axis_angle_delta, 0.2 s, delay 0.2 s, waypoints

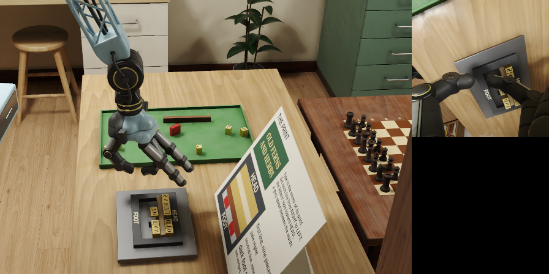R 519 27 88, 7 -2 -100, 97 -25 8, 18, tips 0 -22 158, 30 123 158, 0 20 161, -30 123 158. Camera 698 -1245 1030, -1 84 -55, 100 3 3

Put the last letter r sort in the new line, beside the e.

position: -3.9 6.4 0.0; rotation: 0.01 0.00 -1.00 18.7; gripper: 1.8; thumb: 0.0 0.0 0.0; index: 0.0 0.0 0.0; middle: 0.0 0.0 0.0; ring: 0.0 0.0 0.0
